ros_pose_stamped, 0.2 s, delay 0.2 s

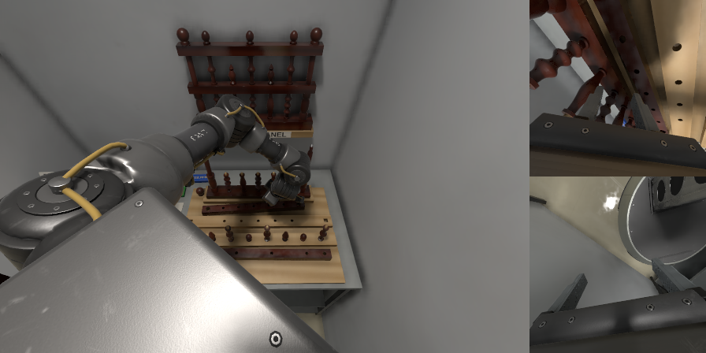R 10 -298 622, 1 2 -100, 1 100 2, 110. L 522 355 895, 23 47 -85, -96 -2 -27, 48. Base. Head 39 50. Camera 110 49 1610, 50 41 -77, 63 -78 0
right_pose: {position: {x: 0.0095, y: -0.2983, z: 0.6220}, orientation: {x: 0.005, y: 1.000, z: 0.009, w: 0.004}}
right_gripper: {position: 0.1100}
left_pose: {position: {x: 0.5220, y: 0.3546, z: 0.8951}, orientation: {x: -0.709, y: 0.651, z: 0.074, w: 0.261}}
left_gripper: {position: 0.0476}
base: {forward: 0.0000, left: 0.0000, turn_left: 0.000}
head: {pan: 0.682, tilt: 0.871}

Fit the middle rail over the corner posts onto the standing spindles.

right_pose: {position: {x: 0.0095, y: -0.2985, z: 0.6219}, orientation: {x: 0.005, y: 1.000, z: 0.010, w: 0.004}}
left_pose: {position: {x: 0.4997, y: 0.3735, z: 0.8755}, orientation: {x: -0.809, y: 0.560, z: 0.036, w: 0.175}}
base: {forward: 0.0001, left: 0.0000, turn_left: 0.000}
head: {pan: 0.681, tilt: 0.871}
